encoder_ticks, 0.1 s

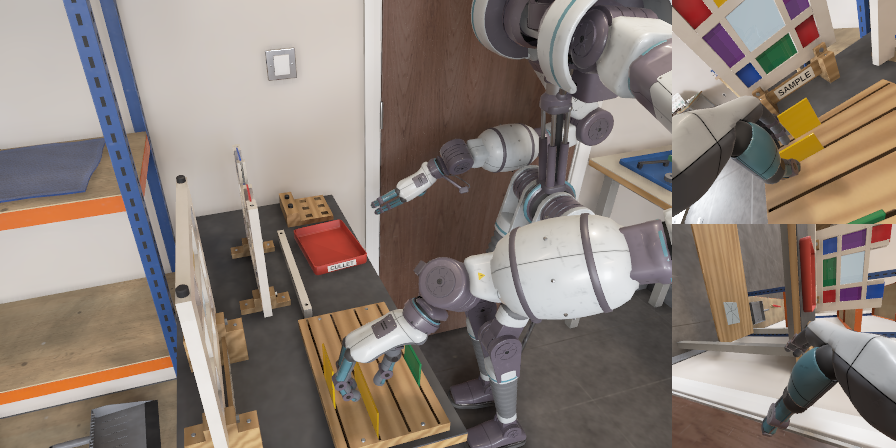R joints -38 6 -5 134 -28 -38 -25, 299 -269 -20, 37 -63 -69, 86 52 -1, 119, tips 21 -14 152, 30 130 154, 6 130 154. L joints 14 82 -39 112 25 -36 68, 534 510 56, 9 1 -100, -99 -13 -9, 32, tips 30 -31 154, 30 -83 155, 6 -84 155. Torso joints 568. Base. Camera 643 1110 774, -9 -85 -53, -99 13 -4
1610,2119,1994,3576,1730,1618,1759,119,21,-14,152,30,130,154,6,130,154,2206,2982,1600,3323,2329,1633,2820,32,30,-31,154,30,-83,155,6,-84,155,568,0,0,2048

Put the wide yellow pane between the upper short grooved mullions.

1610,2119,1994,3575,1730,1618,1759,119,21,-14,152,30,130,154,6,130,155,2205,2982,1601,3324,2329,1633,2821,30,26,-36,153,30,-80,155,6,-80,154,568,0,0,2048
